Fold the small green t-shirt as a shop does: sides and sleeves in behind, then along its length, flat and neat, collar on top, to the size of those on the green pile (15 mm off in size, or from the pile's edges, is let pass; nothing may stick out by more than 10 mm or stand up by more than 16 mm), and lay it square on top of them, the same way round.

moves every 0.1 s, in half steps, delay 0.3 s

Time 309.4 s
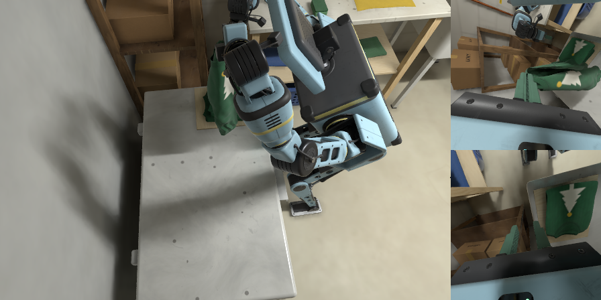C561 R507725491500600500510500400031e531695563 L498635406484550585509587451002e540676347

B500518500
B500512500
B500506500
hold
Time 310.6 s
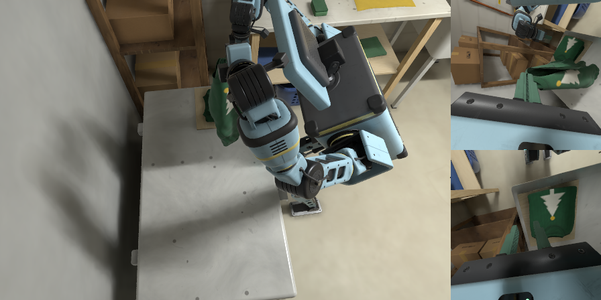C561 R508725478500600500510500400031e532695547 L499635392484550585509587451002e541676331

hold
hold
hold
hold
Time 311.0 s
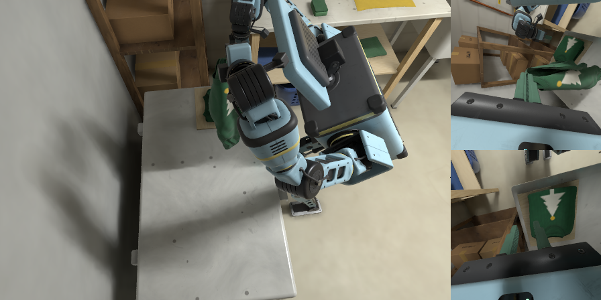C561 R508725478500600500510500400031e532695547 L499635392484550585509587451002e541676331

hold
hold
hold
hold
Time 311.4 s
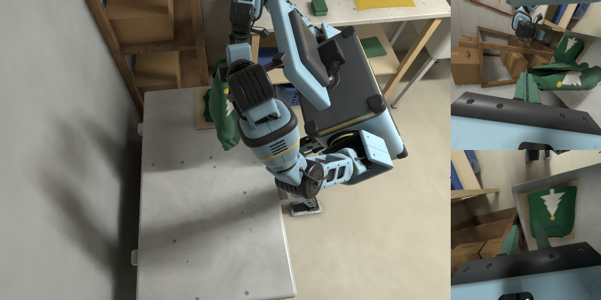C561 R508725478500600500510500400031e532695547 L499635392484550585509587451002e541676331

hold
E507493
E529471
E559443
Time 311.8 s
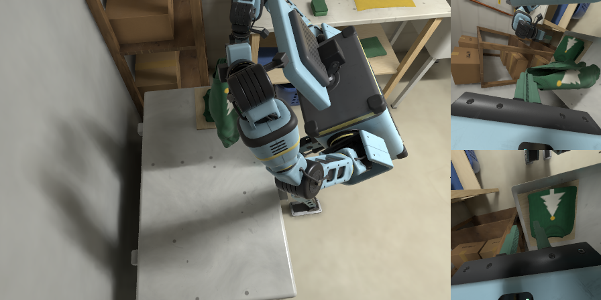C561 R508725478500600500510500400031e532695547 L499635392484550585509587451002e541676331

E582421
E586417
E567436
hold
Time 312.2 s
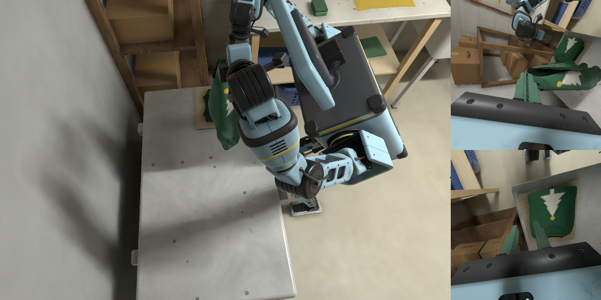C561 R508725478500600500510500400031e532695547 L499635392484550585509587451002e541676331

hold
hold
hold
hold
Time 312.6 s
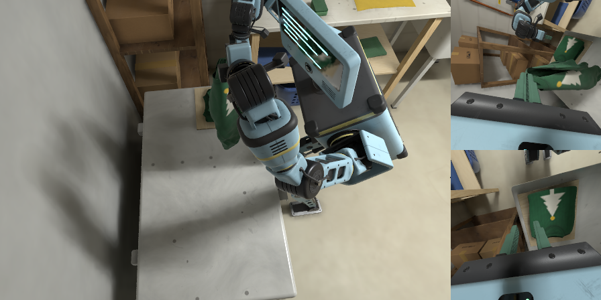C561 R508725478500600500510500400031e532695547 L499635392484550585509587451002e541676331

hold
hold
hold
hold
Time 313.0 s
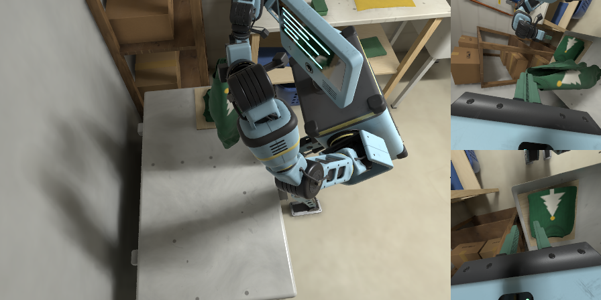C561 R508725478500600500510500400031e532695547 L499635392484550585509587451002e541676331

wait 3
E501501
E506516
E516544
E526574
E533592
E532589
E524565
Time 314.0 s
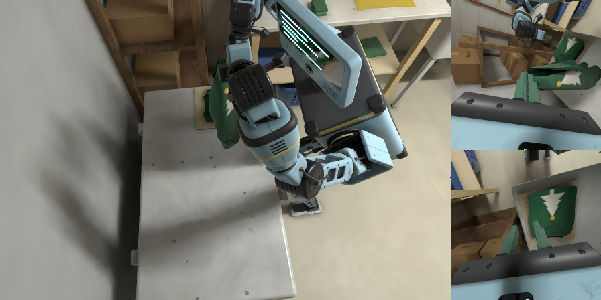C561 R508725478500600500510500400031e532695547 L499635392484550585509587451002e541676331

hold
hold
hold
hold
